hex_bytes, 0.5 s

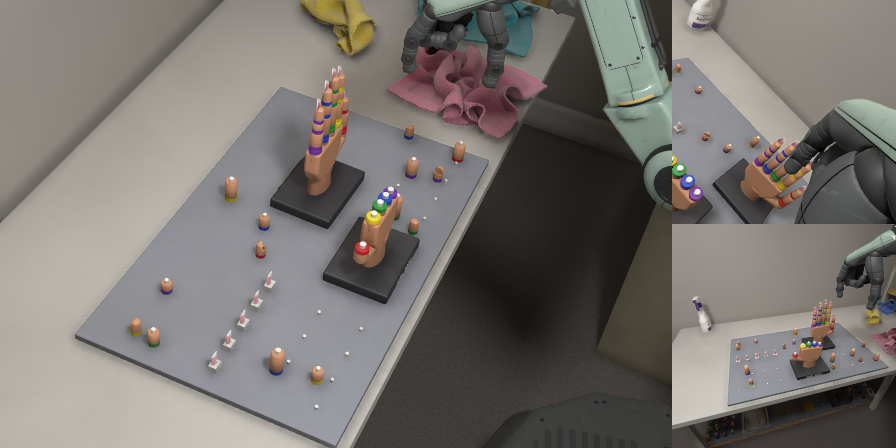R 239 852 1210, 0 100 0, -99 0 16, 60, tips 20 1 149, 20 107 150, 8 53 90, -14 48 80. Base. Camera 1154, 7 69 72, 99 -10 0

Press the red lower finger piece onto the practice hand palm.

5F2761A3E7FD7FF8C5BA58008D07FF80071F801800800800800800800800800800
